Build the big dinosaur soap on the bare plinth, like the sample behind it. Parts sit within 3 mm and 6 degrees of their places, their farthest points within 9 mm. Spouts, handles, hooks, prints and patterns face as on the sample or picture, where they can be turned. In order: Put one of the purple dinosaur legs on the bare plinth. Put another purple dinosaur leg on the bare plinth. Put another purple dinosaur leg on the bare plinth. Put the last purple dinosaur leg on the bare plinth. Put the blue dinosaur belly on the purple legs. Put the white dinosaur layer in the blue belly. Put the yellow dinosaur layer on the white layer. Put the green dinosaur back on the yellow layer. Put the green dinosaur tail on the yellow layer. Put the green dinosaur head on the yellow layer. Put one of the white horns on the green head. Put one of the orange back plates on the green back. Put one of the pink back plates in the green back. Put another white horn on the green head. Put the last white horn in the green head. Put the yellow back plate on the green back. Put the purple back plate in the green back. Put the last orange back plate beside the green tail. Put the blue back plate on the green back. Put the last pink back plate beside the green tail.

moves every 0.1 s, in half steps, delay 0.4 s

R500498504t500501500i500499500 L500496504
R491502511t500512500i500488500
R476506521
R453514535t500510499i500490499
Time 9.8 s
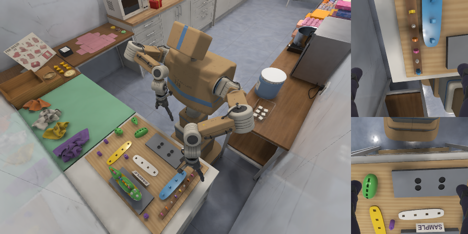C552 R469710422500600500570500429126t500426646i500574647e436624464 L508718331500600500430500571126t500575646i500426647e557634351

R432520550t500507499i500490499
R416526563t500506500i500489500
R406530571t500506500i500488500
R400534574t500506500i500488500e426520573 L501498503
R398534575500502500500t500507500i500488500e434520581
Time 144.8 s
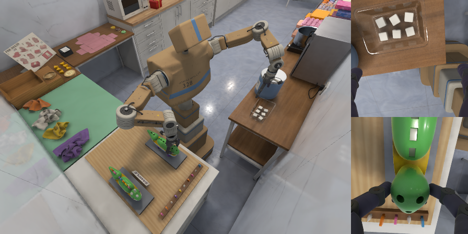C552 R482741374501600499563500578044t500470645i500531646e433651372 L642718471500600500426500433126t500575646i500426647e625635521

Rt500498500i500502500
Rt500496500i500504500
Rt500494500i500506500
Rt500494500i500505500
Rt500496500i500503500
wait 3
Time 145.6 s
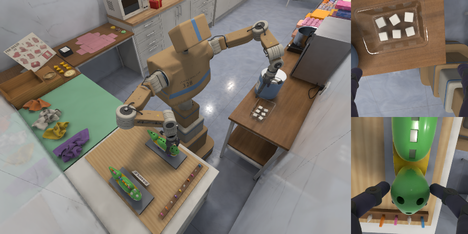C552 R482742374501600499563500578055t500464646i500536646e433651372 L642718471500600500426500433126t500575646i500426647e625635521

R499482502t500511500i500489500
R498464504t500512500i500488500
R498450504t500512500i500488500
R500448500t500503500i500494499
R513460490500496500500t500510498i500485496
R527480481500490500500t500511497i500484495
R545500469500474500500t500503500i500498501
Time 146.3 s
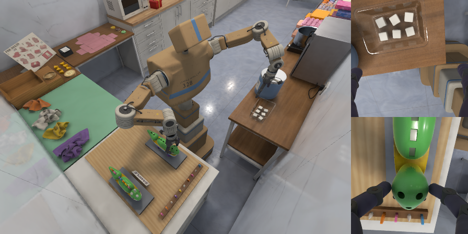C552 R482738374501600499563500578047t500469646i500532647e432650372 L642718471500600500426500433126t500575646i500426647e625635521

R558514459500456500500t500501502i500501503
R562522454500440500500t500506499i500492499e577494486
R562526454499432502500t500501501i500500501
R560528455498430499500t500507497i500489496
R559532457498430499500t500497502i500505502
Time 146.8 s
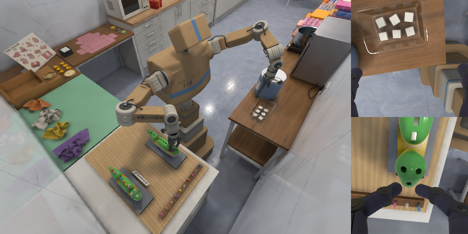C552 R488731370502600499555500583017t500482644i500515643e436646372 L642718471500600500426500433126t500575646i500426647e625635521

R556538458498428499500t500497501
R552546463498432499500e574534498
R547554465498432499500e565548499
R538562470498436499500e564554503
R525560480498456499500
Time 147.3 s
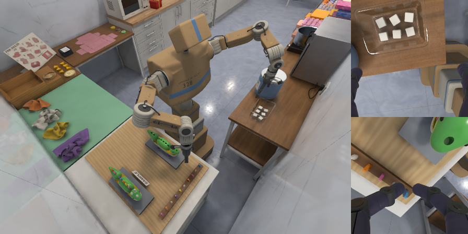C552 R504739357501600500499500600009t500485644i500511644e456646369 L642718471500600500426500433126t500575646i500426647e625635521

R513554490498476499500
R503538497499490497500
R500522500499496497500
R498508499
R497502501
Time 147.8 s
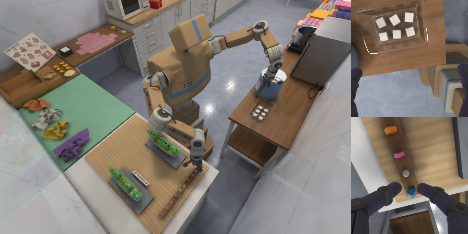C552 R516754349500600501447499585020t500481646i500518647e472657369 L642718471500600500426500433126t500575646i500426647e625635521

hold
hold
hold
hold
hold
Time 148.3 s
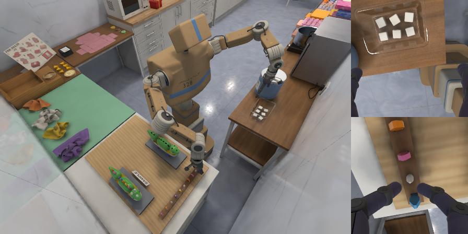C552 R517760348501600501443500582020t500481646i500518647e474661369 L642718471500600500426500433126t500575646i500426647e625635521

R496498500
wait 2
R498496504
hold
R498502504
R498514504499500502500
R498522504
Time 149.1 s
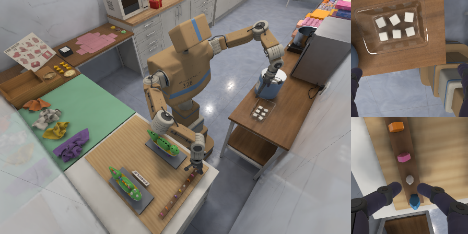C552 R516760348501600501443500582020t500481646i500518647e474661369 L642718471500600500426500433126t500575646i500426647e625635521

R498526504
R498522504
R499516502e507524503
R497508501e506520500
Re504512502
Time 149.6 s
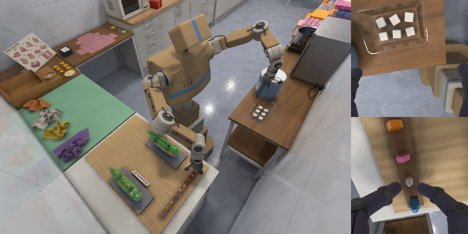C552 R516763348500600500443500582020t500481646i500518647e475663370 L642718471500600500426500433126t500575646i500426647e625635521

hold
hold
hold
Rt500505500i500495500
hold
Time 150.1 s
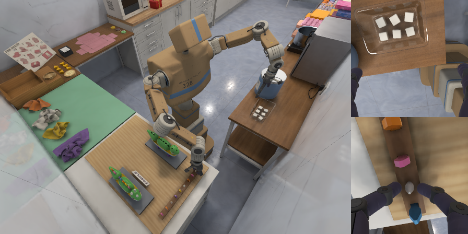C552 R516767348500600500443500582020t500481646i500518647e475667370 L642718471500600500426500433126t500575646i500426647e625635521

Rt500505500i500495500
Rt500505500i500495500
Rt500505500i500495500
Rt500502499i500496498
Rt500506497i500489495
Rt500510495i500482491
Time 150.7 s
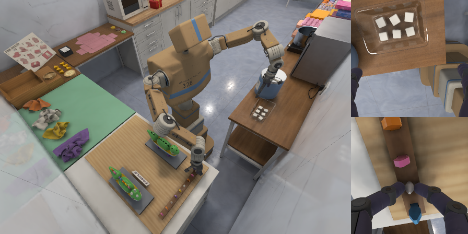C552 R516767348500600500443500582010t500486646i500514647e475667370 L642718471500600500426500433126t500575646i500426647e625635521

Rt500512494i500481491
Rt500513494
hold
Rt500512495
hold
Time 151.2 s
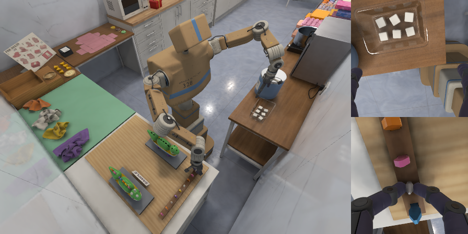C552 R516767348500600500443500582006t500488646i500511646e475667370 L642718471500600500426500433126t500575646i500426647e625635521

R498486504
R498468504
R491446507
R476422516
R458410528
R437406541
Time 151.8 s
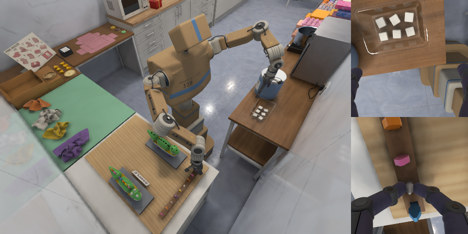C552 R517765348500600500443500582006t500488645i500511646e475666370 L642718471500600500426500433126t500575646i500426647e625635521

R422412552
R414416557e410450508
R411424558e415450517
R411428558e412452524
R420440553e427466526
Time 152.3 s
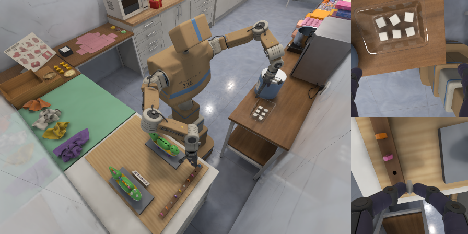C552 R507745355501600499443501582006t500488645i500511646e462655368 L642718471500600500426500433126t500575646i500426647e625635521

R433454546e443484522
R451472534e457496515
R469490522
R485500511
hold
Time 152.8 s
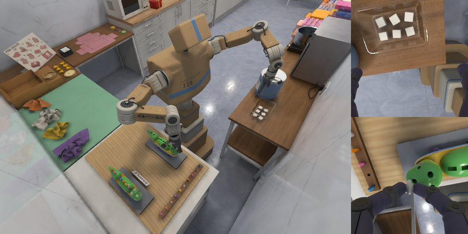C552 R486728368501600499443501582006t500488645i500511646e436643372 L642718471500600500426500433126t500575646i500426647e625635521

hold
hold
R498500504
R499504502501500503500
R501508503
R501508503
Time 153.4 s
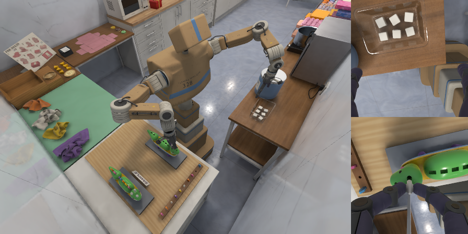C552 R480726372500600500443500582006t500488645i500511646e429643375 L642718471500600500426500433126t500575646i500426647e625635521

R499508502
R499508502
R498508504
R498508504
R499508502
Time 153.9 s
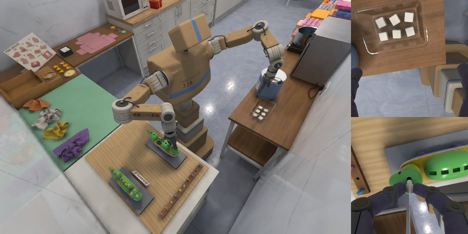C552 R481728372499600501443499582006t500488645i500511646e431644374 L642718471500600500426500433126t500575646i500426647e625635521

R499508502
R499508502
R497510501
R497508501
hold
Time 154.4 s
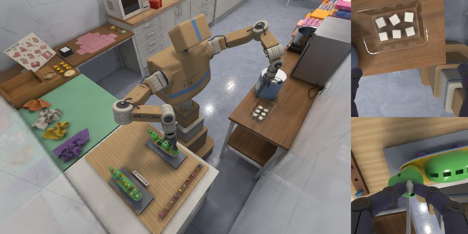C552 R481731372499600501443499582006t500488645i500511646e431645374 L642718471500600500426500433126t500575646i500426647e625635521

R499498502
hold
R499498502
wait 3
Rt500509496i500486494
Rt500503499i500495499
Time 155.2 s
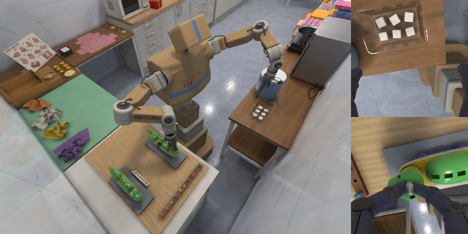C552 R481732372499600501443499582007t500488646i500512647e431646373 L642718471500600500426500433126t500575646i500426647e625635521

Rt500499500i500501500
Rt500497500i500503500
Rt500495500i500504500
hold
Rt500498500
Rt500499500i500502500
Rt500499500
hold
R498494504i500501500
R498480504
R499464502
R499452502e499474508
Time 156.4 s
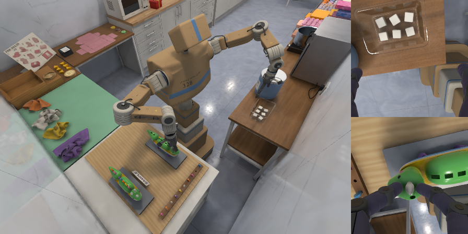C552 R481732372499600501443499582018t500482646i500517647e431646373 L642718471500600500426500433126t500575646i500426647e625635521

R501450498e504464510
R508468486500504500500e516472504
R519494471500510500500
R528518453500528500500
R534532443500546500500
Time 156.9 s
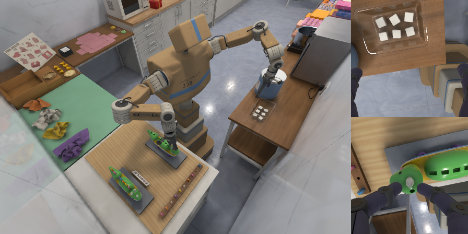C552 R481726372499600501443499582019t500482646i500518647e430643375 L642718471500600500426500433126t500575646i500426647e625635521

R536540439498560499500
R535544441498568499500
R536546439496572498500
R536546439496572498500
R535548441496572498500
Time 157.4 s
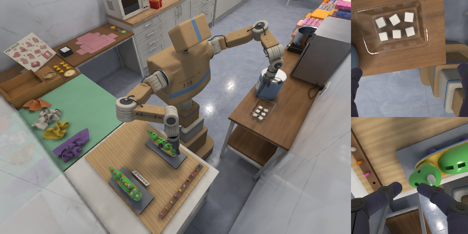C552 R486726362499600502460498592019t500482646i500518647e437641373 L642718471500600500426500433126t500575646i500426647e625635521

R535552441498574499500
R532554444498570499500
R530556448496566498500
R526556459496548498500
R518548473498526499500
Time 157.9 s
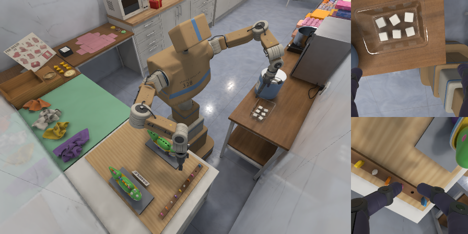C552 R496739346500600501521499598019t500482646i500518647e452648369 L642718471500600500426500433126t500575646i500426647e625635521

R508534486498512499500
R502520496
R499508502
hold
hold
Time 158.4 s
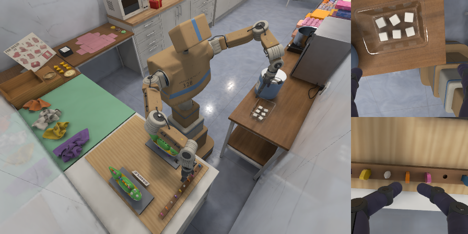C552 R503753334500600501564499577019t500482646i500518647e467660368 L642718471500600500426500433126t500575646i500426647e625634521

hold
R498506504t500501500i500497499
R498516504t500505498i500491497
R497522503497498501500t500502500i500497499
R497520503t500506498i500492497
R498516504t500500501i500499500
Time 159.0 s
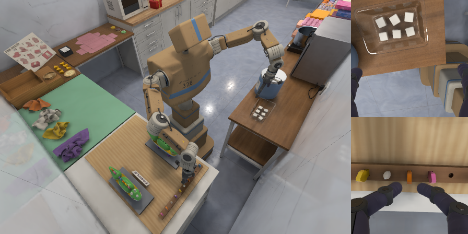C552 R504757333500600500565500576019t500482646i500518647e468662368 L642718471500600500426500433126t500575646i500426647e625634521

R498510504t500504499i500493498
Rt500497502i500505503
hold
Ri500507502
hold
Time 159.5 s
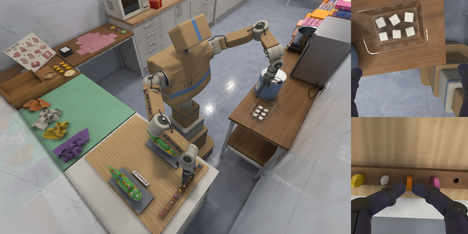C552 R503762333500600499564501576006t500487644i500510644e469666368 L642718471500600500426500433126t500575646i500426647e625635521

Ri500501500
hold
Rt500505500i500496500
Rt500506500i500495500
Rt500506500i500495500
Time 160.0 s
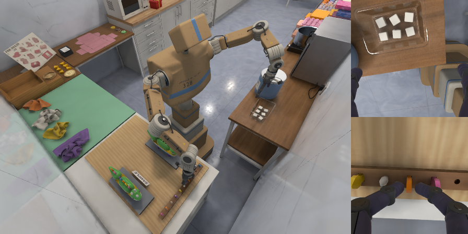C552 R503763333500600499564501576014t500484646i500516646e469666368 L642718471500600500426500433126t500575646i500426647e625634521

Rt500506500i500495500
Rt500504500i500498500
Rt500506497i500491496
Rt500511494i500482491
Rt500515491i500475487
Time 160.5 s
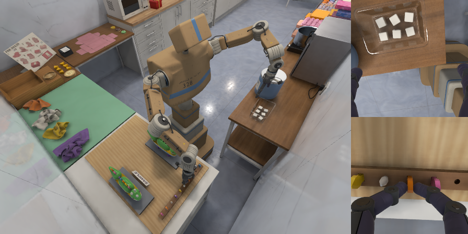C552 R503763333500600499564501576005t500490646i500512647e469666368 L642718471500600500426500433126t500575646i500426647e625635521

Ri500477488
Rt500515492i500476488
hold
hold
R498482504
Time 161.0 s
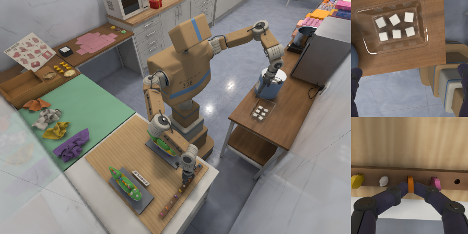C552 R503763333500600499564501576001t500492646i500510646e469666368 L642718471500600500426500433126t500575646i500426647e625635521

R498468504
R497458501
R497458503
R498470504
hold
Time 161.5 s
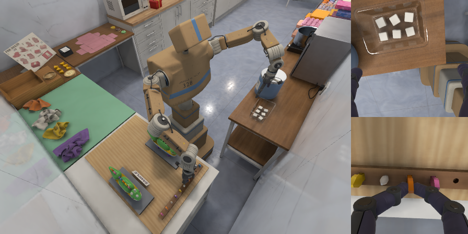C552 R504761333500600499564501576001t500493645i500510646e469665368 L642718471500600500426500433126t500575646i500426647e625635521

hold
hold
hold
hold
hold
hold
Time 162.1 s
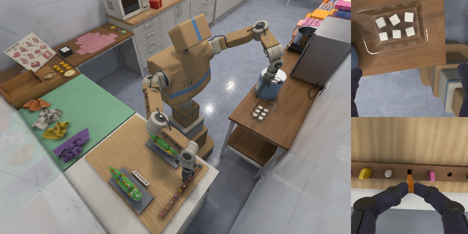C552 R503754333500600499564501576001t500493645i500510646e467661368 L642718471500600500426500433126t500575646i500426647e625635521

hold
B500502495
B499506481
B497512463
B496517449
R500496506 B496519443
B496518446
B497513459
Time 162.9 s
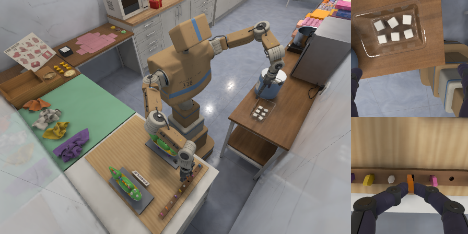C552 R499755334500600499567501574001t500493645i500510646e465661370 L642718467500600500423500436126t500575646i500426647e627635519

B498507477
hold
hold
hold
hold
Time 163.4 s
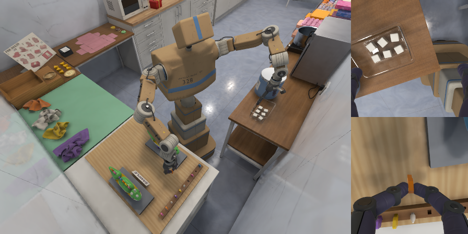C552 R477754345500600499579501561001t500493645i500510646e450661385 L642718450500600500413500450126t500575646i500426647e635635503

R500478506
R499458508500498500500
R495436517500496500500
R491422531500492500500
R484420554500488500500
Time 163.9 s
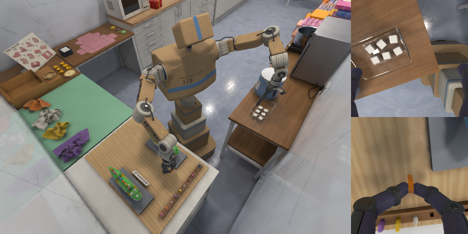C552 R476754345499600499579501561001t500493645i500510646e448661386 L641718450500600500413500451126t500575646i500426647e635635502

R479428576500486500500e440448520
R475446598502486501500e433456526
R471462611502486501500e432472528
R470474613502486501500e438480529
R473480608502486501500e445484527
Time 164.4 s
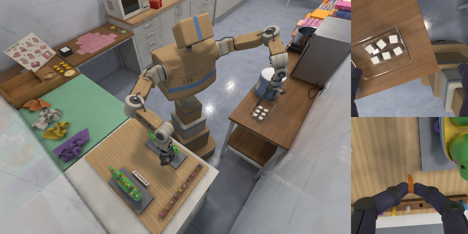C552 R474737353500600498575501566001t500493645i500510646e439651389 L641718450500600500413500451126t500575646i500426647e635634502

R474484593504490502500e459492522
R481488572e472498515
R489492547e486500507
R492496529e495502502
R496498514e500498500
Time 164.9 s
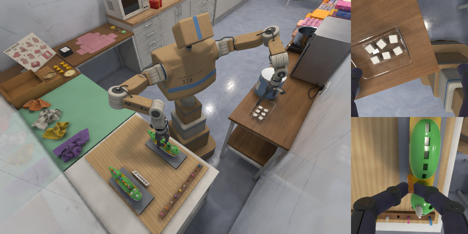C552 R468729380500600497566502575001t500493645i500510646e421643397 L641718450500600500413500451126t500575646i500426647e635635502

R500498506
Rt500514493i500476487
R499496502500498500500
hold
hold
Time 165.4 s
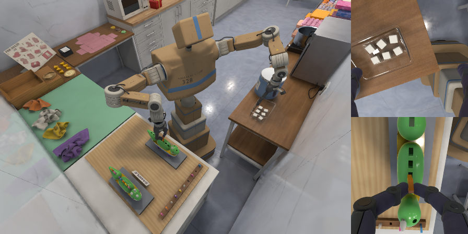C552 R465728388500600499566501576001t500493645i500510646e416643399 L641718450500600500413500451126t500575646i500426647e635635502

hold
R499502502503500497500
R499506502504500495500
R497508501504500495500
R497508501503500497500
R499508502
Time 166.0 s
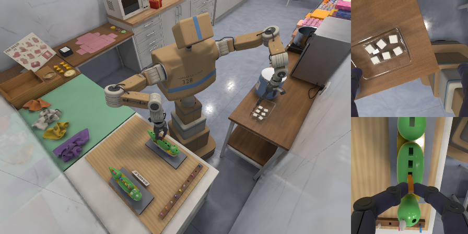C552 R465728388500600499565501576001t500492645i500510646e416643399 L641718450500600500413500451126t500575646i500426647e635635502

R501508503
R501506503
R499506502
R498506504
R498508504
